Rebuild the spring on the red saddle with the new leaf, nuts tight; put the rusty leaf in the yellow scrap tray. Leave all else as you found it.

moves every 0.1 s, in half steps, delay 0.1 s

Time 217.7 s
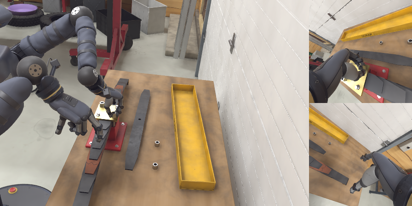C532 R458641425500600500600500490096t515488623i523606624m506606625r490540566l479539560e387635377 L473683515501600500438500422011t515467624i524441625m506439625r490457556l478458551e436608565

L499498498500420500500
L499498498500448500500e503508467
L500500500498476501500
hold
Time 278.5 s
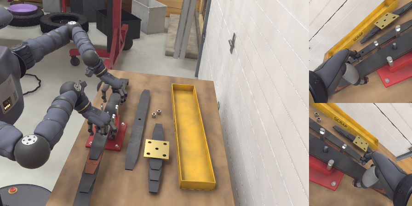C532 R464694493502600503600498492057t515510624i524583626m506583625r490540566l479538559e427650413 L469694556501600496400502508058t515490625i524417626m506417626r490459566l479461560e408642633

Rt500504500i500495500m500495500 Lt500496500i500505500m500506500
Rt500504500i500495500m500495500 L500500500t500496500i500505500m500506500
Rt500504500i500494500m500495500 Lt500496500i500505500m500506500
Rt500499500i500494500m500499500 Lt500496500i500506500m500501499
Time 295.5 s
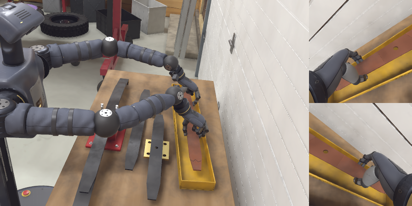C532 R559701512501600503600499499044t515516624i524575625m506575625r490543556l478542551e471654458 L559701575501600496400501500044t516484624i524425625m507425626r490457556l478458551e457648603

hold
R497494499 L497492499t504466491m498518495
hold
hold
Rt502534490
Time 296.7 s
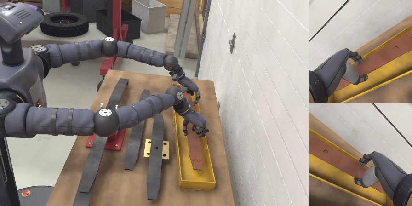C532 R559700513501600504600499499044t515516624i524575625m506575625r490543556l478542551e471654458 L559700575502600496400502500044t516484625i524425625m506425626r490457556l478458551e457648603

R496510496 L496510497
R495522498 L496524497t503465490
R497532499 L497530499
R497534499 L496534500e504514498
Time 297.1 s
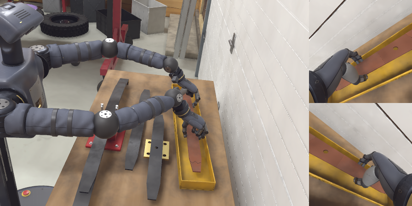C532 R558705512501600504600499499044t515516624i524575625m506575625r490543556l478542551e471656457 L559705575502600496400502500044t516484625i524425625m506425626r490457556l478458551e458651603

R497532499 L497532499500500500500e503508496
R497520499 L497522499
R495512498 L497512499
R496504500 L496504502
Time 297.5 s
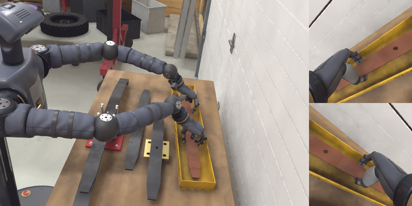C532 R559712512501600504600499499044t515516624i524575625m506575625r490543556l478542551e471659457 L559712575501600496400501501044t516484625i524425625m506425626r490457556l478458551e458653603

R497504499 L496502502
hold
hold
R497498499t501526494i499487498m499488497 L497500499t502474494i498513497m500513496
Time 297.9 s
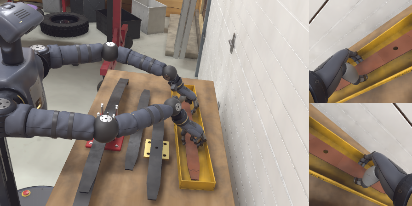C532 R558713512502600504600499499044t515516624i524575625m506575625r490543556l478542551e471660458 L559713575501600496400502501044t516484625i524425625m506425626r490457556l478458551e458653603

Rt500509499i500496499m500496499 Lt501491499i499505499m500505499
Rt500499500i500501500m500501500 Lt500501500i500499500m500499500
Rt500498500i500502500m500502500 L498498501t500502500i501498500m500498500
R497492499t500497500i500503500m500503500 L498492501t500503500i500497500m500497500
R499484498t500496500i500504500m500503500 L497484499t500503500i500496500m500496500
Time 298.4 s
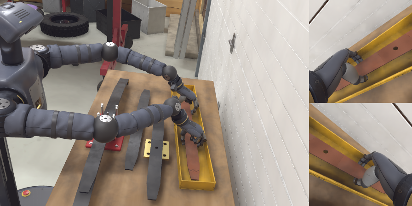C532 R558713512502600504600498499049t515514624i524578625m506578626r490543556l478542551e471660458 L559713575501600496400501500049t516487625i524423625m506423626r490457556l478458551e458653603

R500466500t500492500i500508500m500508500r500498504l500500503 L499468498t500507499i500491500m500491499r500502504l500502504
R498450501t500495500i499506500m500506500l500499503 L500454500t500505500i500493500m500493499r500501503l500501503
R496444502r500498507l501498506 L498446501t500502500i500496500r500502507l501502506
R493450499500502500500t500501500r500499504l500499504 L494448501r500501504l501501503
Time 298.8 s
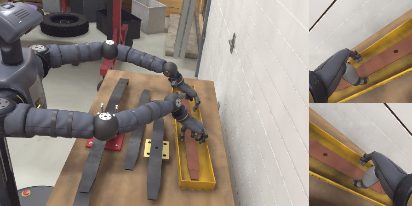C532 R558705512502600504600498499062t515508625i524585625m506585626r490541559l478541554e471655457 L559706575502600496400502500063t515493624i524415625m506415625r490458559l478460554e458649603

R477470503r500500504 L480466501500502500500r500500504l500500502
R454488507500502500500r500500502l500500502 L462486504r500500502l500500502
R422498510r500500502 L434496511500504500500r500500502l501501502e458478564
R397498514500504500500r500500502 L409498515500504500500r500500502l501501503e443478578
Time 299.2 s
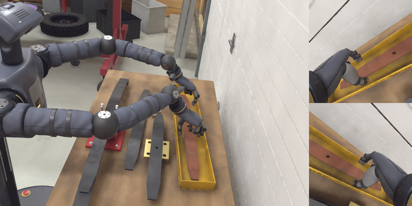C532 R551700513502600504600498498061t515509625i523585625m506585626r490541564l478540558e472653449 L553700576502600496400502501062t515492624i524415625m506415625r490459564l478461557e452645612

R380498516500506500500l500500501 L390498518500504500500r500500502
R373498519499506503500r500499501 L381498518500506500500r500501501
R371500520499504503500 L378500519499506503500
R375502519499504503500l501499501e497508486 L378502519499506503500e410500570
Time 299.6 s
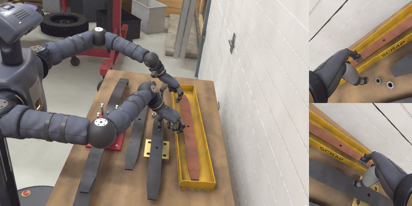C532 R526700517502600503600498494061t515509625i523585625m506585626r490540566l478540559e471652440 L530700579502600497400503505062t515492624i524415625m506415625r490460566l479461560e435644629

R381508518499504503500 L387510517e415504559
R394518516501504502500 L402518514501504502500e428508543
R419530512501504502500 L427532510499504503500
R446538509 L453536508
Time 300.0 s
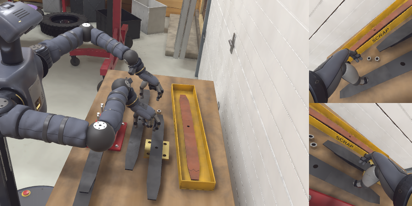C532 R502702520503600504600498491061t515509625i523585625m506585626r490540566l479539560e471655439 L507702583502600497400502508062t515492624i524415625m506415625r490460566l479461560e420646639

R473530505 L478528505
R489518501498500501500 L492514502
L499504498
hold
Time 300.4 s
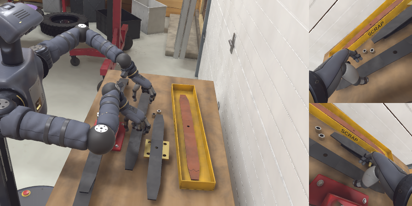C532 R497707521502600503600498490061t515509625i523585625m506585626r490540566l479539560e471657440 L503707583501600496400502509062t515492624i524415625m506415625r490460566l479461560e417647641

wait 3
R500500500
R503502501 L502502499
hold
L502502499
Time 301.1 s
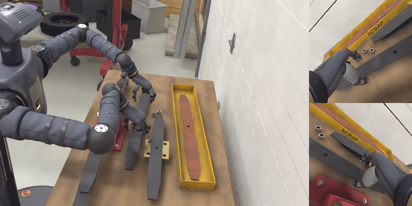C532 R497707521502600503600498491061t515509625i523585625m506585626r490540566l479539560e471658440 L503708583501600496400501509062t515492624i524415625m506415625r490460566l479461560e418647640

hold
R500500500
L500500500
R503506501 L503504501
R503512501 L504512503
R503520501 L503520501
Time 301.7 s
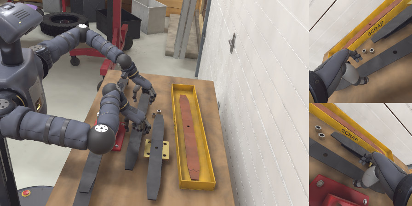C532 R498708521502600503600498491061t515509625i523585625m506585626r490540566l479539560e471658441 L504708583501600496400501509062t515492624i524415625m506415625r490460566l479461560e418648640

R502528499 L503526501
R500526500 L500524500
R500518500 L500518500
R500510500 L500510500
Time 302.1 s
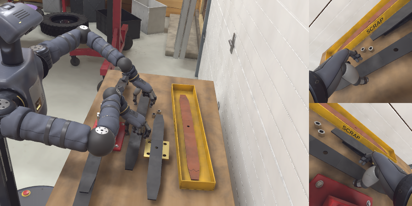C532 R498713521502600503600498491061t515509625i523585625m506585626r490540566l479539560e470661441 L504713584501600496400501509062t515492624i524415625m506415625r490460566l479461560e419649640

hold
R499502498 L499502498
hold
hold
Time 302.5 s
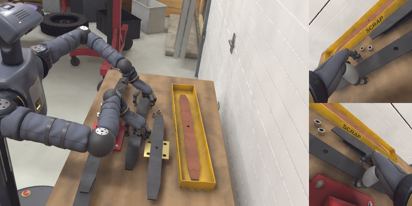C532 R498714521502600503600498491061t515509625i523585625m506585626r490540566l479539560e470661441 L504714583501600496400501509062t515492624i524415625m506415625r490460566l479461560e419650640

L498500501
Rt500502500i500498500m500497500 Lt500497500i500502500m500503500
R498500501t500505500i500495500m500495500 Lt500495500i500505500m500505500
Rm500495500 Lm500505500
Rt500504500i500495500m500495500 Lt499495500i500505500m500505500
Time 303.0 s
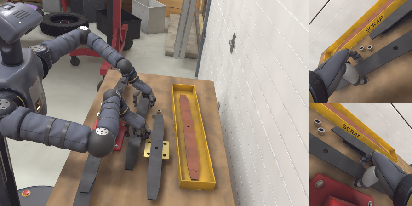C532 R498714521502600503600498491055t515511625i523582625m506582626r490540566l479539560e470661441 L504714584501600496400501509056t516489624i524418625m506418625r490460566l479461560e419650640

Rt500504500i500495500m500495500 Lt499496500i500505500m500505500
Rt500504500i500495500m500494500 L497500499t500496500i500505500m500505500
Rt500499500i500495500m500494500 Lt500501500i500505500m500505500
Rt500503500i500498500m500498499 L500502500t500497500i500502500m500502500
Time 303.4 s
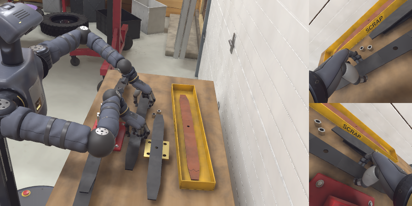C532 R498715521502600503600498491047t515514625i523577626m506576626r490540566l479539560e470661441 L504714584501600496400502509048t515486625i524423626m506423626r490460566l479461560e419650640

Rt501517498i500493499m500493498r500501498l500501498 Lt501484498i499508499m500508498r500500498l500499498
Rt502530494i499488498m500488496r500500497l500500497 Lt502470493i499513497m500512496r500500497l501500497
Rt503534491i499485497m499485495l501500497 Lt503466491i498515497m500515495r500500497l501500497
Rr500500497l501500497 L500498500t503466490i498518496m500517494r500500497l501500497
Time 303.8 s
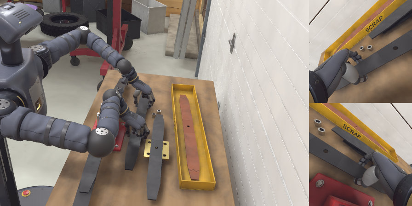C532 R498715521502600503600498491044t515516625i524576626m507576625r491540563l479539557e470661441 L504715584501600496400501509044t515483624i524424625m506424625r490460563l479461557e419650640

R500496500t503534490i498482496m499482494r500500497 L500496500r500500497
R500494500l500500498 L500492500r500500497l500500498
R500492500r500500497l500500498 L500490500m499517495r500500497l500500498
R500486500 L499486498
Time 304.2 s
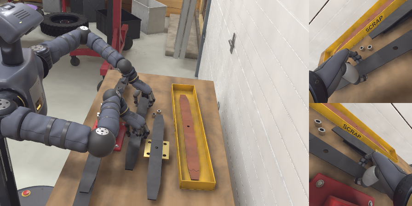C532 R498714521502600503600498491044t515517625i523576626m506576625r491540560l479539554e470661441 L504715584501600496400501509044t515483624i524424625m507424625r490460560l479461554e419650640

R499482498r499500497l500501498 L499482498r500499497l500499498
R497480499 L499480498
R497480499 L499478498
R497476499r500501499l500501499 L498472501r499499499l500499499
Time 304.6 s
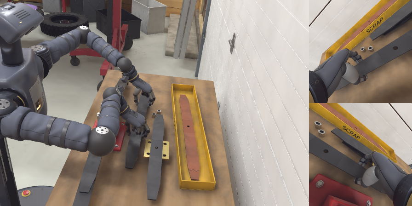C532 R498712521502600503600498491044t515517625i523576626m506576625r490540558l479540552e470659441 L504712584501600496400501509044t515483624i524424625m506424625r490459557l479460552e419649640

R497472499 L497470499
R497472499 L497472499
R499476498r500502499l500501499 L497478499r500498499l500499499
R499482498 L499482498
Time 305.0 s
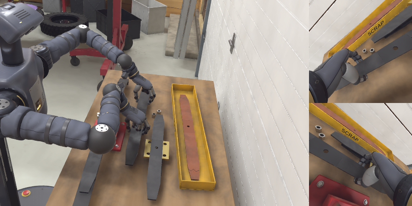C532 R498707521502600503600498491044t515517625i523576626m506576625r490541557l478541552e471657441 L504707584501600496400501509044t515483624i524424625m506424625r490458556l478459551e418648640

R499486498 L500486500
hold
L497492499
R497494499 L497494499e500494500
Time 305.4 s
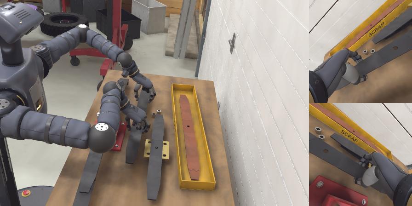C532 R498706521502600503600498491044t515517625i523576626m506576625r490542556l478542551e471656440 L504706584501600496400501509044t515483624i524424625m506424625r490457556l478458551e418648640

Le500494500
hold
hold
hold
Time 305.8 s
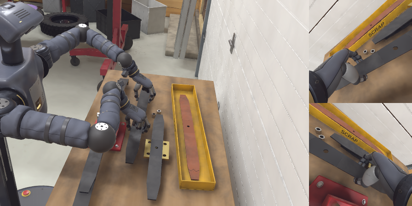C532 R498706521502600503600498491044t515517625i523576626m506576625r490542556l478542551e471656441 L504706584501600496400501509044t515483624i524424625m506424625r490457556l478458551e418647640

L497494499
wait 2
R494484492 L490484494
R489472488500496500500 L480470488502496499500
R484454477500492500500 L467452479502492499500
R479440468500490500500 L456440471500488500500
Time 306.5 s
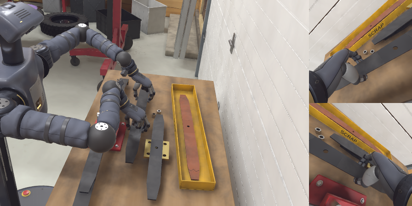C532 R497703520502600503600498493044t515517625i523576626m506576625r490542556l478542551e470653437 L501702582501600497400501507044t515483624i524424625m506424625r490457556l478458551e417646641

R476432461500486500500 L445432463500486500500
R476430461500486500500 L443430462500486500500e498472496
R479432468500488500500 L452432468500488500500e500468496
R486436476500492500500 L466436477500492500500
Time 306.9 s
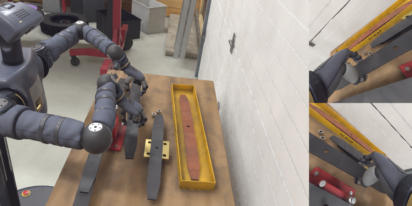C532 R492689512502600503600498502044t515517625i523576626m506576625r490542556l478542551e468646428 L491689575502600496400502497044t515483624i524424625m506424625r490457556l478458551e416641641

R491448487500496500500 L480450488501496502500
R495464494 L490464494
R496482497
R499492498
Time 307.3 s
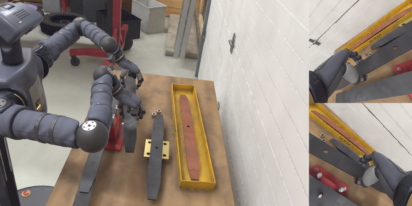C532 R491680510502600504600498505044t515517625i523576626m506576625r490542556l478542551e467643426 L487680572502600497400501494044t515483624i524424625m506424625r490457556l478458551e416638640

R500494500500500500500 L500496500
hold
B499500499
B490500493
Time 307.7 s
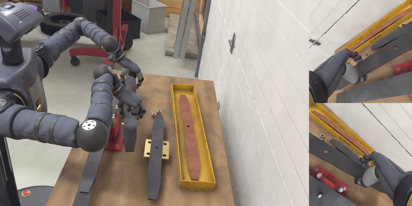C532 R491680510501600504600498505044t515517625i523576626m506576625r490542556l478542551e466642426 L487680572501600497400501495044t515483624i524424625m506424625r490457556l478458551e416638640

B475500481
B460501469
R486490494 L484488495 B452502462
R486490494 L486488494 B451502462
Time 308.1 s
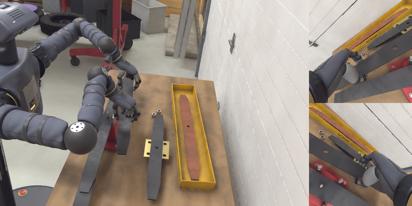C532 R476681500501600503600499497044t515517625i523576626m506576625r490542556l478542551e445643418 L478681563501600497400501502044t515483624i524424625m506424625r490457556l478458551e412638636

B458501470
Lt501467490i499518496 B472501481
R507500505 L507500505
L506500504
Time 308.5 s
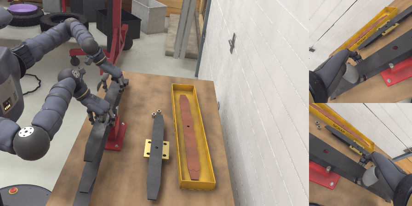C532 R462680493502600503600498491044t515517625i523575626m506576625r490542556l478542551e426643413 L467680555501600497400502509044t515483624i524424625m506424625r490457556l478458551e408638632

hold
hold
hold
hold
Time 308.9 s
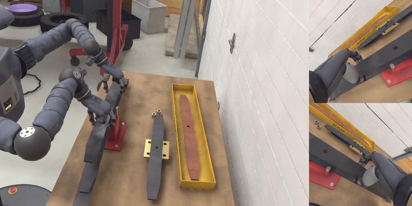C532 R463681493502600503600499491044t515517625i523575626m506576625r490542556l478542551e427643414 L469680556501600497400501508044t515483624i524424625m506424625r490457556l478458551e408638633

hold
hold
R501500502 L498500501
R499502503 L497502504
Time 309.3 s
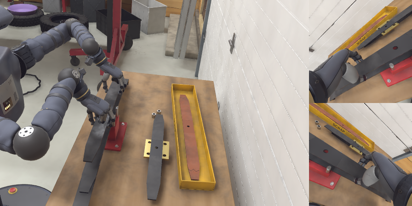C532 R463681493502600503600498491044t515517625i523575626m506576625r490542556l478542551e427643414 L469681556501600497400501508044t515483624i524424625m506424625r490457556l478458551e408638633

R499504503500498500500 L497504504500498500500
R500502500 L498502501
R499500498
hold
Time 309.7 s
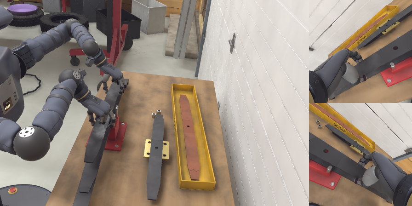C532 R464682494502600503600499492044t515517625i523575626m506576625r490542556l478542551e427643414 L469682556501600497400501507044t515483624i525424625m506424625r490457556l478458551e408639633

L497496499
hold
hold
hold
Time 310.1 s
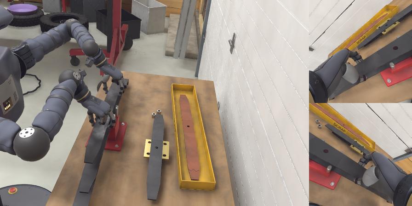C532 R463682494502600503600499492044t515517625i523575626m506576625r490542556l478542551e427643414 L469682556501600497400501507044t515483624i524425625m506424625r490457556l478458551e408639633

R499496498
R499498498 L497496499
R499502498 L497500499t503467491m499518494
R497504499 L497504499
R498504501 L498506501
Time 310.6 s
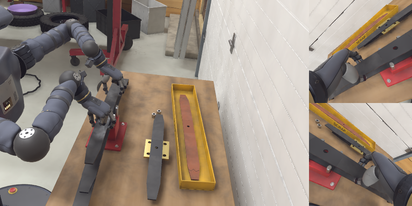C532 R464683493502600503600499492044t515517625i523575626m506576625r490542556l478542551e427644414 L468683556501600497400501507044t515483624i524425625m506424625r490457556l478458551e408639633

R498506501 L498506501
R497506499 L497506499
R497506499 L497506499
R497506499 L497506499
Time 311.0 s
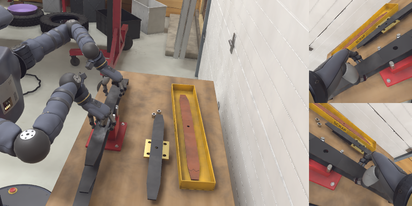C532 R464686494502600503600499492044t515517625i523575626m506576625r490542556l478542551e427645413 L468686556501600497400501507044t515483624i524425625m506424625r490457556l478458551e408640633

R497506499 L498506501
R497506499 L498506501
R497506499 L497506499
R497506499m500483495r499501499 L497504499
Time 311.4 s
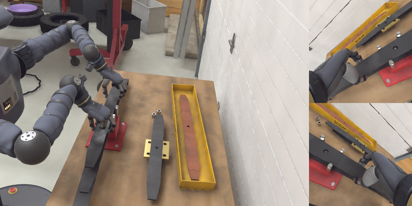C532 R464688494502600503600499492044t515517625i523575626m506576625r490542556l478542551e427647413 L468688556501600497400501507044t515483624i524425625m506424625r490457556l478458551e408641633

R497504499 L497504499
hold
hold
hold
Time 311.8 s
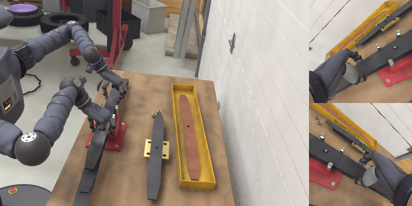C532 R464689494502600503600499492044t515517625i523576626m507576626r489543556l478542551e427647413 L468689556501600497400501508044t515483624i524425625m506424625r490457556l478458551e408641633

R498498501 L498496501
R500500500 L498500501
R499504498 L497504499
R497506499 L497506499
R497508499 L497508499
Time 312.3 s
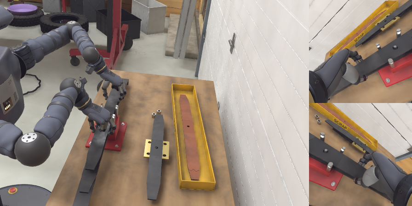C532 R464691494502600503600499492044t515517625i523575626m507576626r489543556l478542551e428648413 L468691556501600497400501508044t515483624i524425625m506425625r490457556l478458551e408642633

R497508499 L497508499
R497508499 L497508499
R498508501 L498508501
R498506501 L498506501
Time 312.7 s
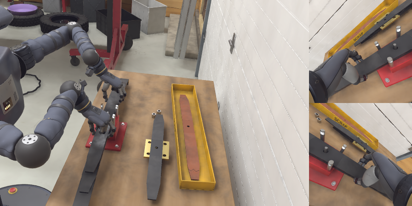C532 R464694494502600503600499492044t515517625i523575626m507576626r489543556l478542551e428650413 L468694556501600497400501508044t515483624i524425625m506425625r490457556l478458551e408643633

R497504499 L497504499
R497502499 L497502499
R497500499 L497500499
hold
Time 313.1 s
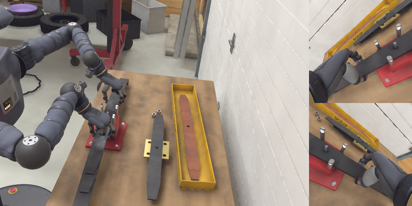C532 R464695494502600503600498492044t515517625i523576626m507576626r489543556l478542551e428650413 L469695556501600497400501508044t515483624i524425625m506424625r490457556l478458551e408643633

hold
R497502499t501518497i499491499m499491498 L497502499t501483497i499509499m500509498
Rt500499500i500499500m500499500 Lt500501500i500501500m500501500
R497500499t500498500i500501500m500501500 Lt500502500i500499500m500499500
Rt500497500i500503500m500503500 Lt500503500i500497500m500498500
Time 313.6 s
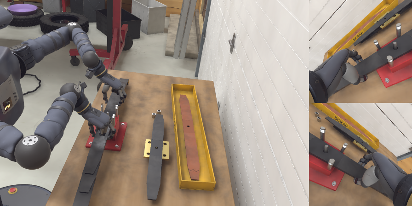C532 R464695494502600503600498492047t515515625i523577626m507577626r489543556l478542551e428650413 L469695556501600497400502507048t515486624i525423626m506423626r490457556l478458551e408644633

R500496500t500497500i500504500m500504500 L497494499t500503500i500496500m500497500
R500488500t500493500i500508500m500507500r500499502l500499501 L498488501t500507500i500493500m500493500r500501502l500501501
R500472500m500507500r501497503l501498505 L500472500i499492500m500491500r500503503l501503503
R500460500t500496500i500504500m500504500r500498506l500499503 L500462500t500504500i499496500m500495500r500502506l500501504
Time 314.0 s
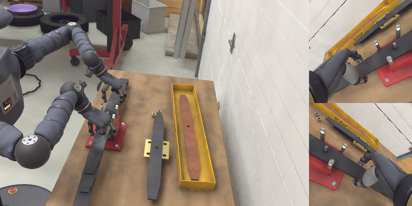C532 R464693494502600503600498492060t515509625i523584626m507584626r490541557l478541552e428649413 L468692556501600497400501508061t515491624i524416626m506416626r490458558l478460552e408643633

R505462497t500499500r500499504l501499506 L507464496t500501500r500501504l501501503
R515474490t500501500l501499504 L515474490t500499500l501500506e514484488
R536488477r500500502 L535486480r500500502e530480476
R557496467r500500502l500500502 L556496469r500500502e544482467
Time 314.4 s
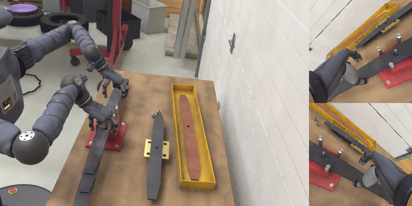C532 R467687492502600503600498492062t515508625i523585626m507585626r490540562l479539558e427646412 L472687554501600497400501507062t515492624i524415626m506414626r490459562l479461558e411639631

R580500455r500500502 L578500456r500500502
R596500447r500500502l500500501 L594500446r500500502
R603500443r500500502 L603500441r500500502
R604502440r500500502 L604502440r500500502e569492420
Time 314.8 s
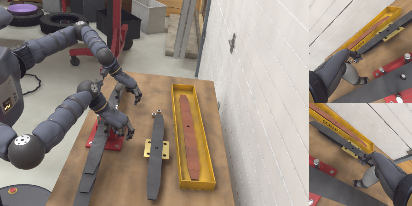C532 R486687481501600503600499492062t515508625i523585626m507585626r490540565l478539559e425647409 L491687544500600497400500508062t515492624i524415626m506414626r490460565l479461559e425637618

R604510440 L604508440e565496416
R603520441 L603518441e559508414
R596540447 L595542448499498498500e552524417
R585558455499498498500 L583560456e543532425
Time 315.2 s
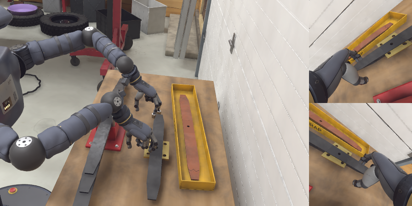C532 R508691469501600503600499492062t515508625i523585626m507585626r490540566l478539559e426650411 L512691531500600497400500507062t515492624i524415626m506414626r490460566l479460559e438639600

R562558467 L560558467
R538546478 L538544478
R518526491 L518526491
R504512500 L505512497
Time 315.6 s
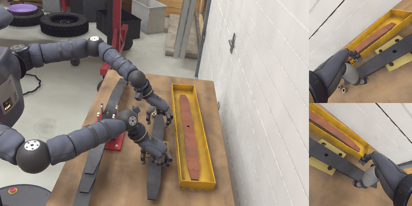C532 R517701463501600503600499493062t515508625i523585626m507585626r490540566l478539559e428655414 L521701526500600497400501507062t515492624i524415626m506414626r490460566l479460559e443644590

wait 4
R500500500
hold
L501502502
hold
